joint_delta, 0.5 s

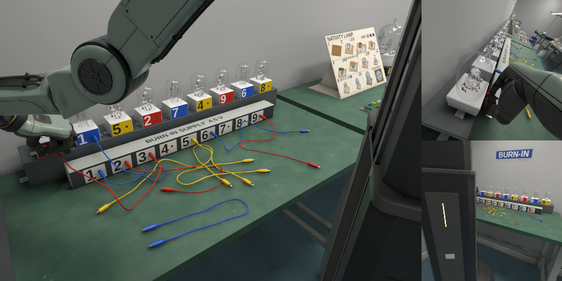R joints -9 37 45 -36 -98 139, 673 -52 101, 22 -15 -96, -57 -82 0, 0, tips 22 43 128, 25 65 131, 8 54 75, -14 52 67. Torso joints 792. Base. Camera 9 427 554, 34 -79 -51, -92 -39 0

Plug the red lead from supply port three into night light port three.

R508529451506516510500t503524486i505477484m500500500r500500500 B500500500
